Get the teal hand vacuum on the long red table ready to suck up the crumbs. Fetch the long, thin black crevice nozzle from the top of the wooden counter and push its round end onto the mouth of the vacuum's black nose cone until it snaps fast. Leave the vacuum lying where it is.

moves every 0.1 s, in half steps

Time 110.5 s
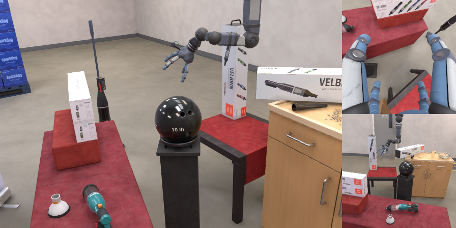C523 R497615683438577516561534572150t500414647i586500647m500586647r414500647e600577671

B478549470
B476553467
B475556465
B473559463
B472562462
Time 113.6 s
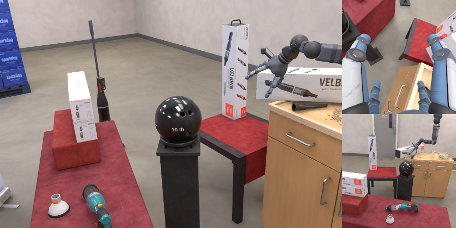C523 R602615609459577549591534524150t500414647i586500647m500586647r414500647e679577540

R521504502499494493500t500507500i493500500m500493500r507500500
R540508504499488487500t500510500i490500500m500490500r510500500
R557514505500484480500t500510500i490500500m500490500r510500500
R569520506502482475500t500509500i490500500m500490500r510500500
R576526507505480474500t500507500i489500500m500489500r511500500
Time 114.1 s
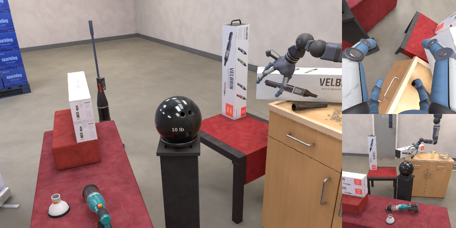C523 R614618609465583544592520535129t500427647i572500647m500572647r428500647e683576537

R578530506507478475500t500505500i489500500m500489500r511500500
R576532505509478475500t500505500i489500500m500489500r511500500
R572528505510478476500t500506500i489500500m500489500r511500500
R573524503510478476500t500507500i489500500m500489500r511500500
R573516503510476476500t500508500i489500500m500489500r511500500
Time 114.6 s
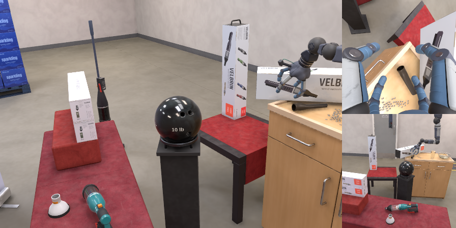C523 R635626610475586545584496554104t500437647i556500647m500556647r444500647e688575527

R571510502510476476500t500509500i490500500m500490500r510500500
R570506500510476476500t500509500i495500500m500495500r505500500
R570506500509478475500t500509500i496500500m500496500r504500500
R568510499507478475500t500508500
R565520502506478476500t500505500
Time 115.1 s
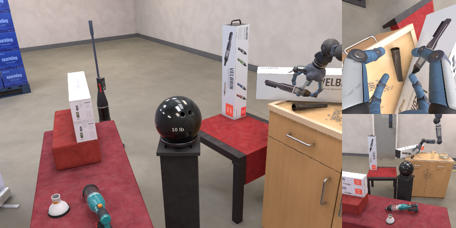C523 R654628610485587547566474570081t500450647i547500647m500547647r453500647e686573518

R550536504504482480500t500502499i496500499m500496499r504500499
R534548508502488486500t500508498i487500497m500487497r513500497
R518540508t500502500i500500499m500500499r500500499
R507526505501498498500i503500500m500503500r497500500
R501512503
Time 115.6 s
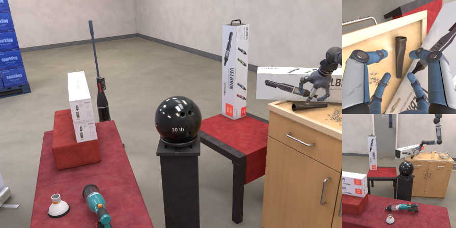C523 R662637611489587547556466576069t500456646i541500645m500541645r459500645e681573517

R499504502i503500501m500503501r497500501
hold
R500500500
R500500500
R496506505498500499500
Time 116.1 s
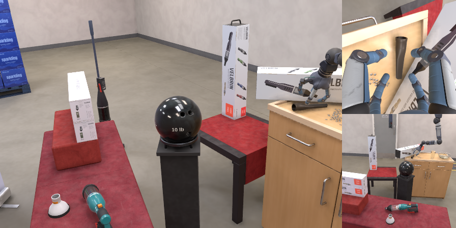C523 R662639612489587547555466576075t500454647i546500647m500546647r454500647e681573517

R491514511496500500500
R484526521491500500500
R477538527489500500500
R476544531487500499500
R482546527487500499500
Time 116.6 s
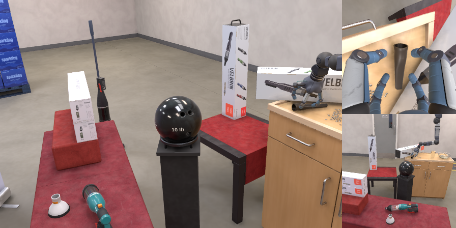C523 R657648618490591539555473579075t500454647i546500647m500546647r454500647e680576529

R488542523490500498500
R492534518490500498500
R494526513492500499500
R498518510
R499510502498500499500
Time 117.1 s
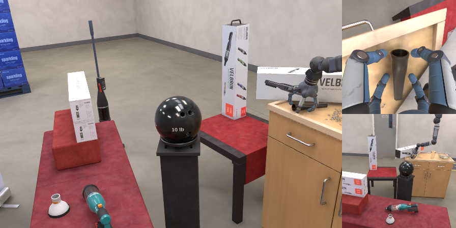C523 R655655622491594533555477580075t500454647i546500647m500546647r455500646e678577539

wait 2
Rt500502500i498500500m500498500r501500501
Rt500505500i495500500m500495500r504500500
hold
Rt500505500i495500500m500495500r505500500
Rt500506500i495500500m500495500r504500501
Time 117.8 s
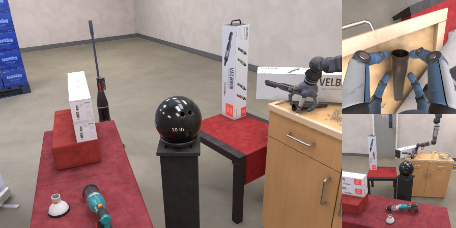C523 R655656622491594533555477580066t500459647i541500647m500541647r458500646e677577540

Ri495500500m500495500r504500501
Rt500506500i495500500m500495500r505500500
Rt500506500i495500500m500495500r505499500
Rt500501500i499500500m500495500r506499500
Ri500499500m500495500r505500500
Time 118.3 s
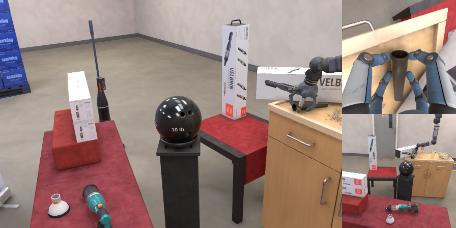C523 R655656622491594533555477580054t500465647i537501647m500535647r465500647e677577539

Rm500499500r506500500
Rt500512497i485499496m500488496r512501496
Rt500522492i471500489m499475489r524501489
Rt500528488i462500482m499465482r534501482
R500498500t500525488i464498482
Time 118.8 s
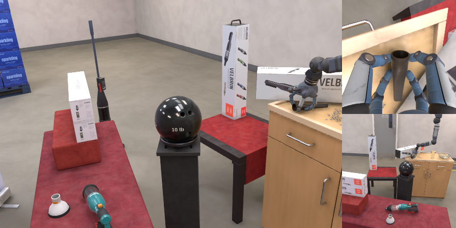C523 R655656622491594533555477580046t500470646i533504646m501532646r471498645e677577539

R498488499i465495483m499466483r530503485
R497476497m498466483r528504486
R490454487502500501500i467493483r528505486
R482434477503498503500
R469420467504494506500i467492483r528506486
